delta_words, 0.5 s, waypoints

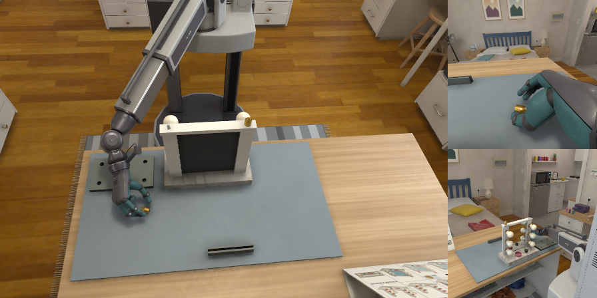R -210 931 396, 62 73 -29, -28 -14 -95, 36, tips 15 20 122, 24 71 123, 6 70 123, -9 31 78, -19 32 70. Base. Camera 973, 4 83 56, 100 -5 0

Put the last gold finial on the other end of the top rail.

R down 6 away 1 tipaway 0 close 10t501506499i500498500m500499500r500500498l501500499 B501500500
